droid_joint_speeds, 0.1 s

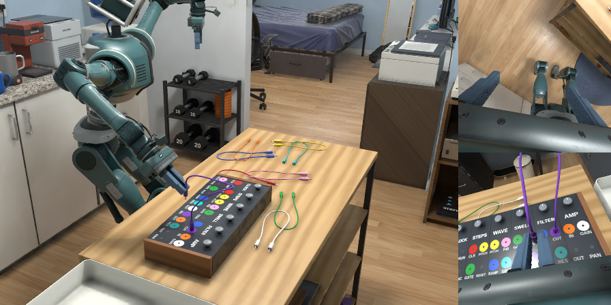R joints 28 110 -62 74 -25 20 137, 377 -761 961, 71 -27 -65, -38 -92 -4, 11. L joints -20 126 52 115 -48 97 -130, 331 251 1153, 0 0 -100, 0 -100 0, 110. Torso joints 357. Base. Camera 546 -1992 1621, -3 91 -41, 100 4 1

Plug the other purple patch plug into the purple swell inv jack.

[0.26, -0.08, -0.41, 0.29, 0.15, -0.49, -0.24, 1.00, 0.00, 0.00, 0.00, 0.00, 0.00, 0.00, 0.01, 0.00, 0.000, 0.000, 0.000, 0.00]
